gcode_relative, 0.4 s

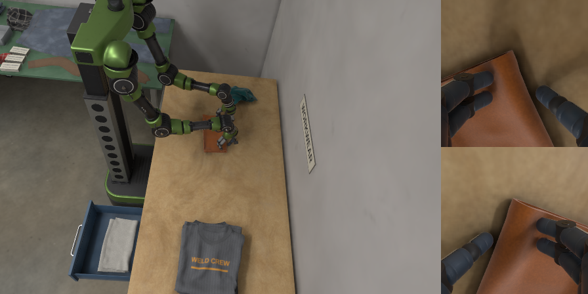R 583 -113 827, -16 -10 -98, -83 -52 19, 44, tips 0 -31 145, 12 30 146, -12 30 146. L 569 89 829, -17 7 -98, 89 -41 -19, 44, tips 0 31 145, 12 -30 146, -12 -30 146. Base. Camera 425 -1239 2432, 7 57 -82, 99 3 10

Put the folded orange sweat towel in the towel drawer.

T1 G91 G1 X-0.4 Y0.1 Z-3.7 A0.0 B0.0 C0.0 S44.2
T1 M100 (index) 0.0 -1.0 0.0
T2 G91 G1 X-0.1 Y0.2 Z-3.8 A0.0 B0.0 C0.0 S44.5
